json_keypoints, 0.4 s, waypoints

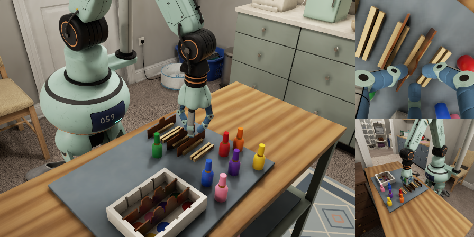R 422 53 80, 1 -1 -100, 100 3 1, 22, tips 0 -19 146, 17 10 146, -16 9 147. Base. Camera 880 -487 586, -58 60 -55, 71 70 1
{"arm": {"points": [420.9, 54.7, 199.9, 400.7, 52.9, 79.8, 442.9, 54.0, 80.1], "thumb": [0.0, -18.9, 146.3], "index": [16.7, 10.0, 146.4], "middle": [-16.5, 9.3, 146.6]}, "base": [0.0, 0.0, 0.000]}

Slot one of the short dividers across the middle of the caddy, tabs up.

{"arm": {"points": [421.9, 54.2, 191.1, 403.3, 53.1, 71.1, 440.7, 54.5, 71.1], "thumb": [0.0, -14.9, 146.3], "index": [12.7, 7.0, 146.4], "middle": [-12.5, 7.3, 146.6]}, "base": [0.0, 0.1, 0.000]}
